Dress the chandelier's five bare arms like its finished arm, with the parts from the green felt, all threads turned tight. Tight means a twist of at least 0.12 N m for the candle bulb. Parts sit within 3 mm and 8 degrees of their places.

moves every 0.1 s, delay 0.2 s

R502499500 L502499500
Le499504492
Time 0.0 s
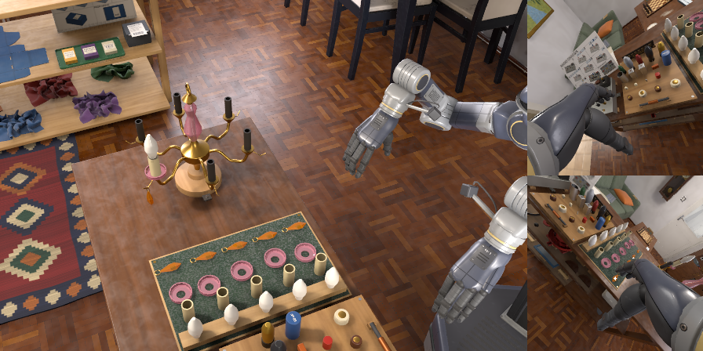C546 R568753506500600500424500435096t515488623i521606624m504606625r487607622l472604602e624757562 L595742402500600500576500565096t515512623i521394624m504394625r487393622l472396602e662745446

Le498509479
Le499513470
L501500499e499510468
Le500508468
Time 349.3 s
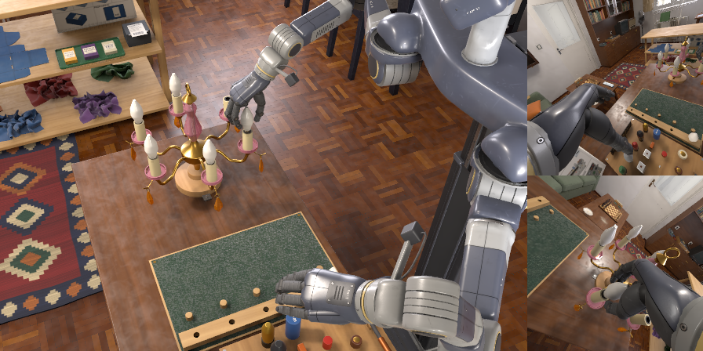C546 R487744536500600502411501455037t514521624i524573625m506574625r490541563l478540558e566684602 L522698372493591542597516480096t515512623i521394624m504394625r487393622l472396602e586720363

R500500500500456500500r500500502
R500500500500452500500r500499501
R501500500501448500500t501503500i500497500m500498500r500499501
R501500500501446499500t501505500i500495500m500495500e451499484
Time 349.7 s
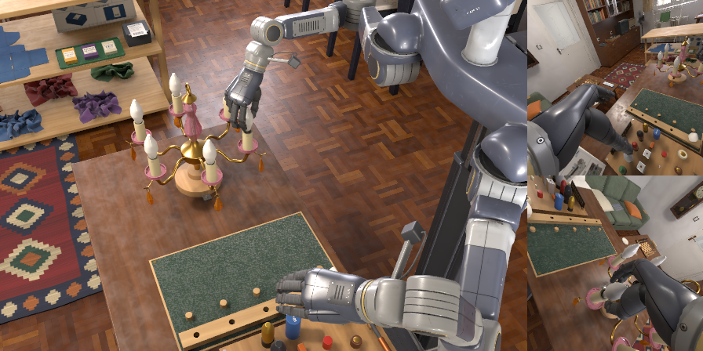C546 R487744536499600501452500412037t514521624i524573625m506574625r490541565l479540559e562702601 L522698373493591541597516480096t515512623i521394624m504394625r487393622l472396602e586720363

R501499500501447499500i500495500
R501499500501458500500t500501500i500495500m500495500e462492483
R501499500501473500500t500501500i500499500m500499500
R501499500501492500500t500511498i499496499m500496499r500500499l500500499
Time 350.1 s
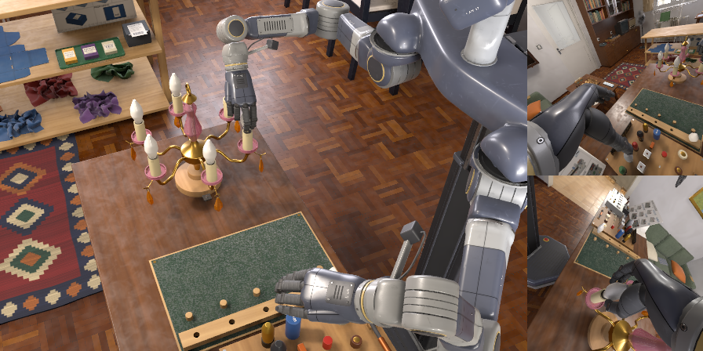C546 R487744536499600500531500405030t516524625i524569625m506570625r490540566l479540559e542704595 L521698373493591541597516480096t515512623i521394624m504394625r487393622l472396602e586720363

R501500501501510500500t501520495i499492498m500493497r500500497l500500497
R502500501501530500500t501517495l501500497e524504512
R502499500500546501500t502517496i499491498m500492498r500500497e540504518
R502499500500552501500t502519495i499490497m500491497r500500497l501501498
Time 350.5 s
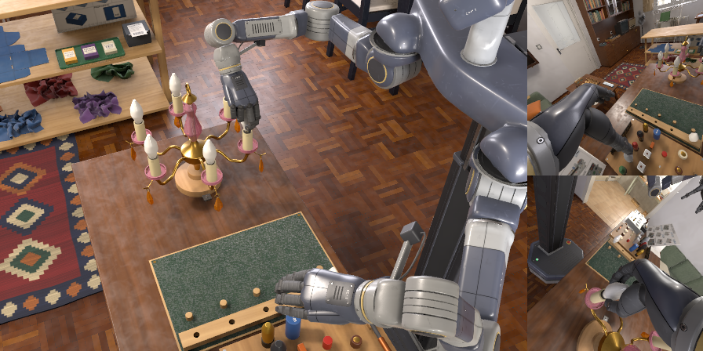C546 R487744536500600501545501411027t515526624i524568625m506568625r490540565l478540558e538703593 L521698372493591542597516480096t515512623i521394624m504394625r487393622l472396602e586720363

R502499500500554501500t503521494i498489497m500490497l500500498e544498514
R501499500499551501500t503523493i498488497m500489496r500500497l500500498e539490511
R501499500499547501500r500500497l500500498
R501499500500545501500t504523493l500501498e520476505
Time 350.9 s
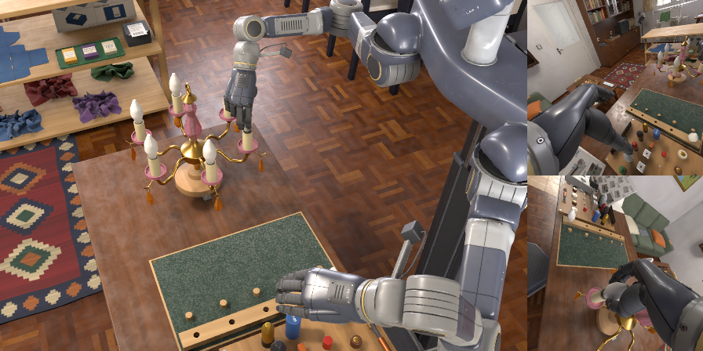C546 R487744536500600502472501404026t515526624i524567625m506567625r491540561l479540555e557703600 L522698373493591541597516480096t515512623i521394624m504394625r487393622l472396602e586720363

R501499500500541501500r499501498l500501498
R502499499500539501500e501488501 Le500500500
R502499499500539501500
R501499500500540501500m499489496r500501499l500501499
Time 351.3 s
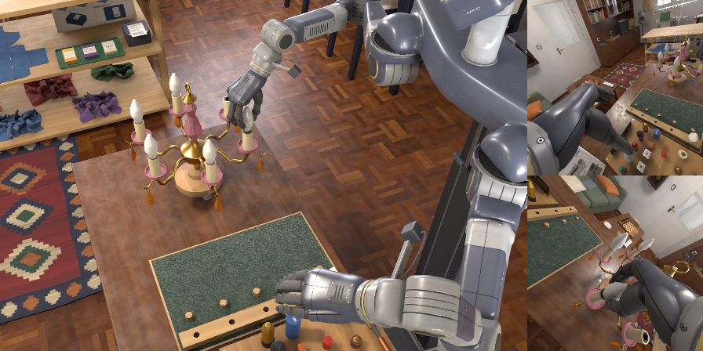C546 R487745537500600501417501444026t515526624i524567625m507567625r490540558l479541552e567694603 L522698373493591541597516480096t515512623i521394624m504394625r487393622l472396602e586720363

R501499500500540500500
R501499500500544501500e454497489
R501499500500548501500m500490496r500502499
R500499500500551500500e436499473
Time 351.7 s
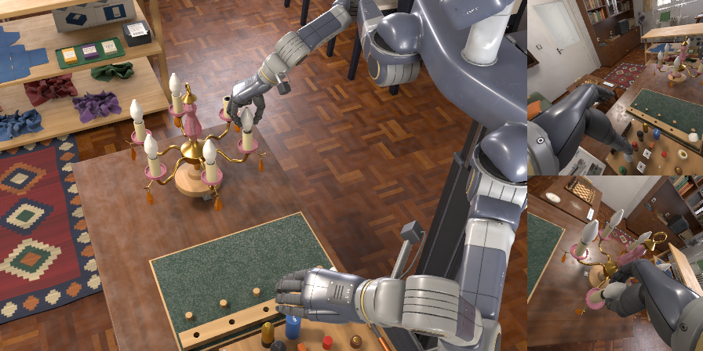C546 R487745536500600501400500501025t516527624i524567626m506567625r490541557l478542551e559693601 L522698373493591541597516480096t515512623i521394624m504394625r487393622l472396602e586720363

R500499500500552500500t503520494i498489497m500491497e438484466
R501499500501543500500t501509498i499495499m500496499r500499500e454470470
R501499501501529500500t501500500i500501500m500501500e472470476
R501498501501510500500t500499500i500502500m500502500e490472487
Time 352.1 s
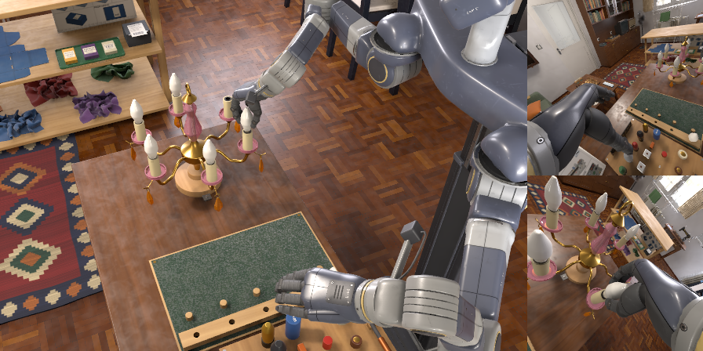C546 R487745536499600500428500569025t515526624i524567626m506567625r490543556l478542551e534690591 L522698373493591541597516480096t515512623i521394624m504394625r487393622l472396602e586720363

R501499501501492499500t501498500i500503500m500503500
R501499501500473499500t501497500i500504500m500503500e523490515
R501500501500456499500t500496500i500504500m500504500r500499503l500499501e543499529
R502500501500449499500r500499504l501498505
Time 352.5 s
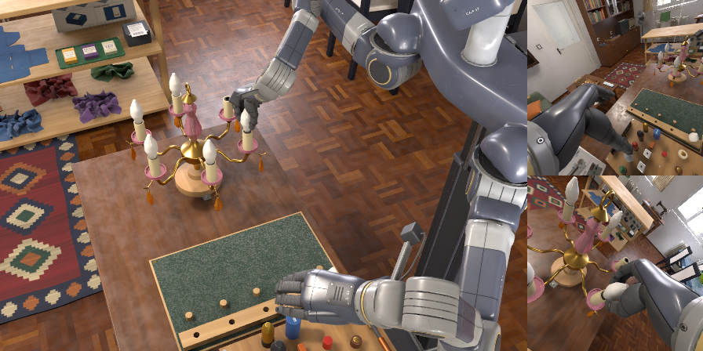C546 R487745536499600501442499581031t515524625i524569626m506569625r490542556l478542551e529679586 L522698372493591542597516480096t515512623i521394624m504394625r487393622l472396602e586720363

R502499501500449500500r500499507l500499504e559503526
R502499501500453500500l501498504
R502500500500459500500r500500504l501498503
R501500500499463500500l501499503
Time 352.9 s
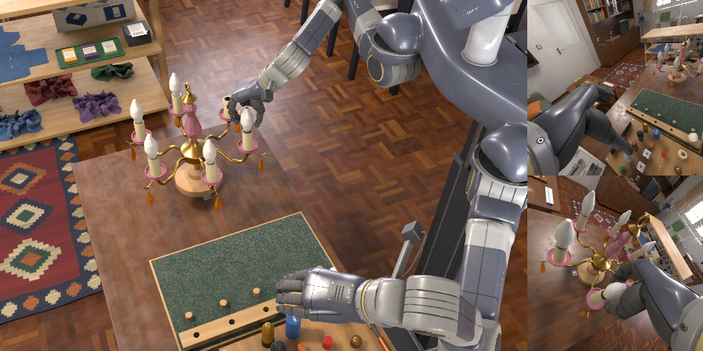C546 R487745536500600501403500523038t515520625i524573626m506573625r490541561l478540555e551679598 L522698373493591542597516480096t515512623i521394624m504394625r487393622l472396602e586720363

R500500500499464500500r500500502l500500502
R500499501500465500500t500501500
R500499501500467500500l500500501
R500499501499465500500e498540503 Le500500500
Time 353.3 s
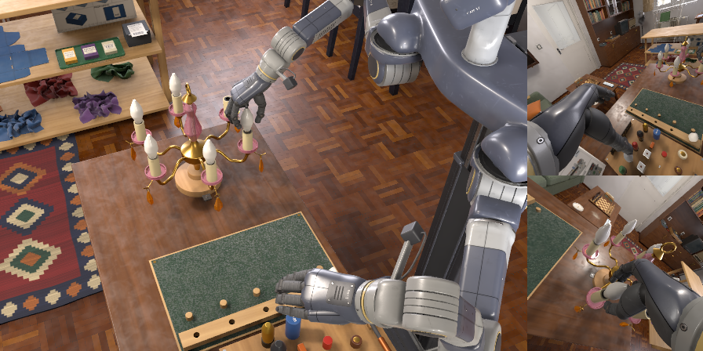C546 R487745536500600501406501465038t515520625i524573626m506573625r490540565l479539558e565680602 L522698372493591542597516480096t515512623i521394624m504394625r487393622l472396602e586720363

R500499501499460500500e489562500
R501500500500456500500e476552494
R501500500501451500500
R501500500501447500500t500504500i500496500m500497500
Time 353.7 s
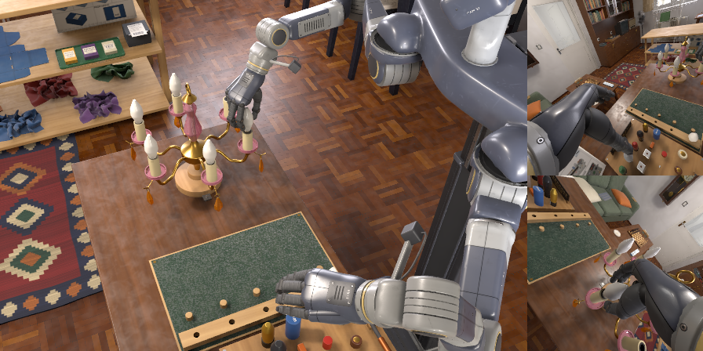C546 R487744536499600501439500421038t515521625i524573626m506573625r490540566l479539559e564697602 L522698372493591542597516480096t515512623i521394624m504394625r487393622l472396602e586720363

R501500500501446499500t500505500i500494500m500495500e452498484
R501499500501448499500t500505500i500494500m500495500
R501499500501459500500t499502500i500495500m500495500e462492483
R501499500501474500500t500504499i500497499m500499499
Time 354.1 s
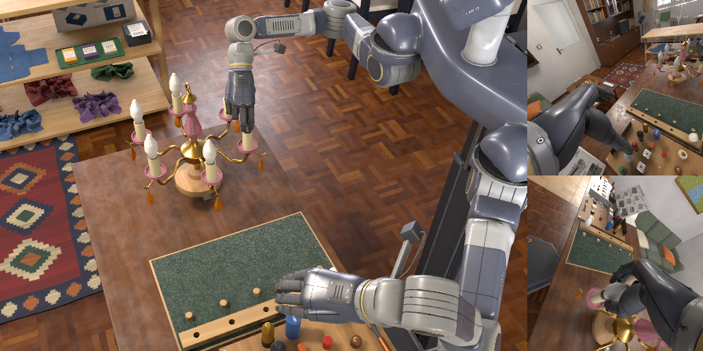C546 R487745536499600500513500401032t516524625i524570626m506571625r490540566l479539559e547704597 L521698373493591541597516480096t515512623i521394624m504394625r487393622l472396602e586720363

R502499501501487500500t500514496i499494498m500496498r500500498l500501499
R501499501501496500500t501522494i498490497m500492497r500500497l501500497
Rt501524493i498489497m500491497l501500497
R502498500501500500500i499488497m500490497r500500497l501500497
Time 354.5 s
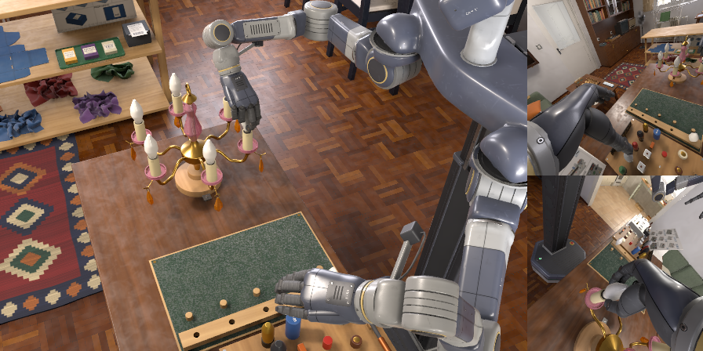C546 R487745536499600500554500416027t516525624i524567625m506568625r490540565l479539559e536702592 L521698372493591541597516480096t515512623i521394624m504394625r487393622l472396602e586720363

R502498499501501500500i499487496m500489496r500500497
R501498499500507500500l500500498
R501498500500516500500i498488497r500500497l500500498
R502498500500532501500e527501514
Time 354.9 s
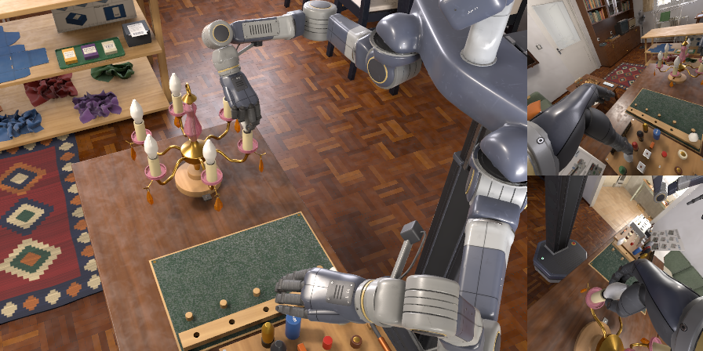C546 R487745536499600501554501416025t515526624i524566625m506567625r490540561l479539555e536702591 L521698373493591541597516480096t515512623i521394624m504394625r487393622l472396602e586720363

R502499500500547501500t503523493i498489497m500490497r500501497l500501498
R502499500500553501500e545501517
R501499500499553501500t503521494i498490497m500491497r499501498
R501499500499549501500t503520494m499491497r499501499l500501499e537491510
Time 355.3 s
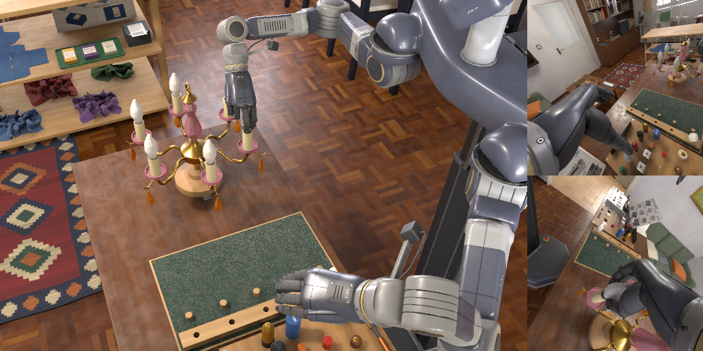C546 R487745536500600501510501401025t515526624i524566626m506567625r491540558l479540553e548703597 L522698373493591542597516480096t515512623i521394624m504394625r487393622l472396602e586720363

R501499500500546501500t503519494i498491497m499492497e529475508
R501499500500543501500t503518495r500501499l500501499e519467505
R501499500499539501500t502519494i498490497r500502499
R501499500499537500500t502521494i498488497m500491497e499494501
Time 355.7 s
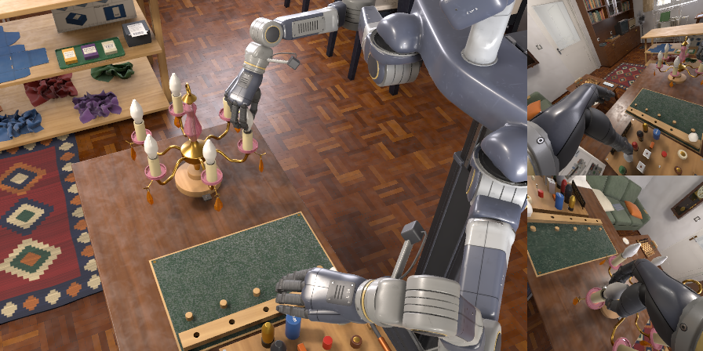C546 R487745536500600501438501421025t515526624i524567625m506567625r490542557l478541551e564698602 L522698373493591542597516480096t515512623i521394624m504394625r487393622l472396602e586720363

R501499500500538500500t502523493m500490497
R501499500500539501500m500490496
R501499500500539501500t503522493
R501499500500542501500
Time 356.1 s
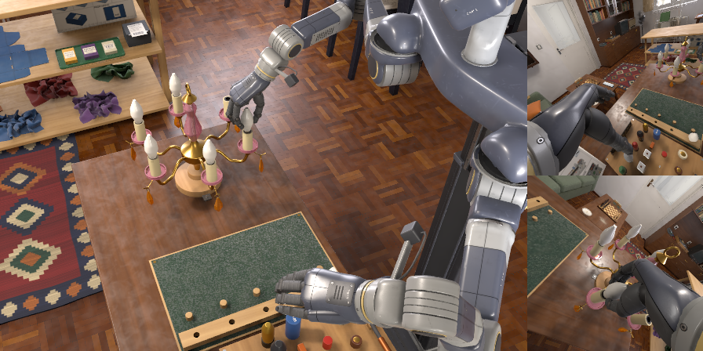C546 R487745536500600501405500469025t515527624i524567625m506567625r490543556l478541551e565692603 L522698373493591542597516480096t515512623i521394624m504394625r487393622l472396602e586720363

R500498501500546500500t503520494m500491497e445499482
R500498501499550500500
R501499501500553501500e439489469
R501499501501546500500t501511498i499494499m500495499e449471466
